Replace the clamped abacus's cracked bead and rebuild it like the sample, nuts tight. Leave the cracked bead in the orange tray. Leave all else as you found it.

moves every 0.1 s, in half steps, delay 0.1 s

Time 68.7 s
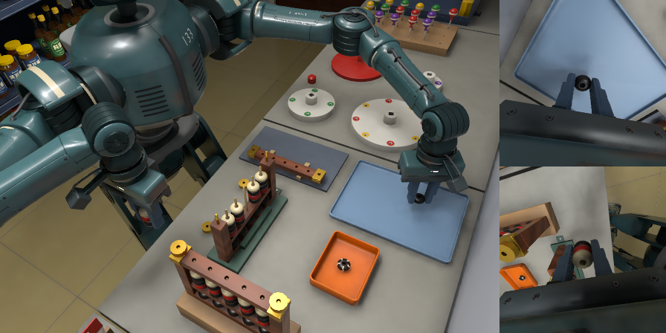C546 R448646357500600500415500553027e384608323 L579678390501600500400501508025e553613461

L399464492501516503500e502474514
L397466491502514501500
L396464493502514501500
L397464491499516502500
L397464491499516502500
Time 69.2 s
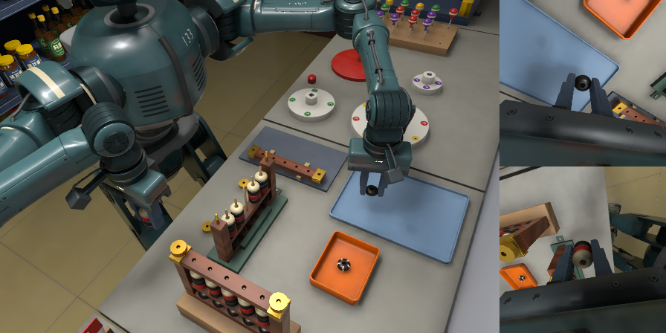C546 R448646357500600500415500553027e384608323 L547667387500600500403500524025e553607461

L397464491500516500500
L399464492500516500500
L399466492502514501500e483476464
L397464491502514501500e479470460
L397464491500516500500e474472455
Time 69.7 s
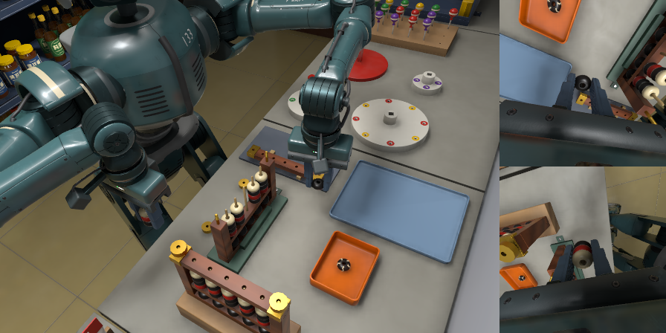C546 R448646357500600500415500553027e384608323 L522658385501600500407501537025e549600452

L396466493499516502500e472478455
L400466492501514503500e466476449
L411472493502512501500
L424482494500512500500
L451500496499510502500
